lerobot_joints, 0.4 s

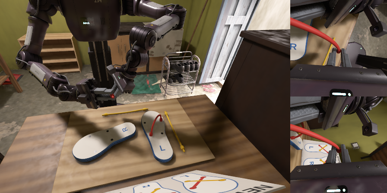R joints 24 27 -44 88 -4 23 -54, 610 21 202, 58 78 25, -15 -19 97, 13. L joints 84 33 -92 85 -65 20 73, 507 31 117, -13 -50 -85, -93 -24 29, 13. Torso joints 727. Camera 1031 9 511, -75 25 -61, 29 96 3
{"right_j1.pos": 23.7, "right_j2.pos": 27.2, "right_j3.pos": -43.8, "right_j4.pos": 87.9, "right_j5.pos": -4.1, "right_j6.pos": 22.7, "right_j7.pos": -53.9, "right_grip.pos": 12, "left_j1.pos": 83.5, "left_j2.pos": 33.0, "left_j3.pos": -91.7, "left_j4.pos": 85.3, "left_j5.pos": -64.7, "left_j6.pos": 19.6, "left_j7.pos": 73.1, "left_grip.pos": 11, "t1.pos": 727.3}

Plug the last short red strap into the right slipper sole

{"right_j1.pos": 25.7, "right_j2.pos": 28.1, "right_j3.pos": -40.9, "right_j4.pos": 87.0, "right_j5.pos": -12.6, "right_j6.pos": 15.1, "right_j7.pos": -39.6, "right_grip.pos": 0, "left_j1.pos": 83.5, "left_j2.pos": 30.0, "left_j3.pos": -92.5, "left_j4.pos": 81.2, "left_j5.pos": -63.2, "left_j6.pos": 19.8, "left_j7.pos": 69.1, "left_grip.pos": 0, "t1.pos": 727.3}
